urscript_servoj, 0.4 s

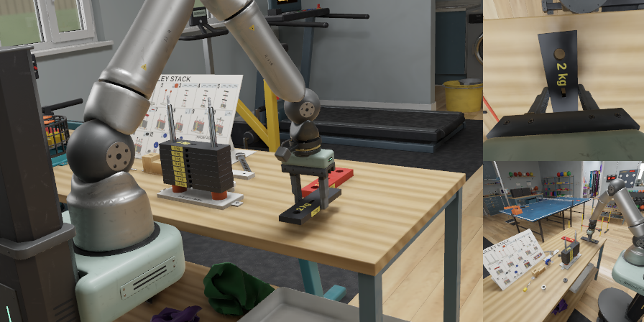R joints 6 34 -17 118 24 27 -45, 473 -153 828, 7 0 -100, -6 100 0, 55. Torso joints 498. Base. Camera -554 -801 1294, 74 61 -28, 61 -79 -9
servoj([0.1045, 0.5893, -0.2976, 2.0667, 0.4255, 0.4775, -0.7811])
rq_move(128)
set_torso([0.498])
set_base([0.000, 0.000, 0.0000])

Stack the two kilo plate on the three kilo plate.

servoj([-0.0485, 0.4434, -0.4507, 2.0536, 0.3544, 0.6479, -0.6268])
rq_move(152)
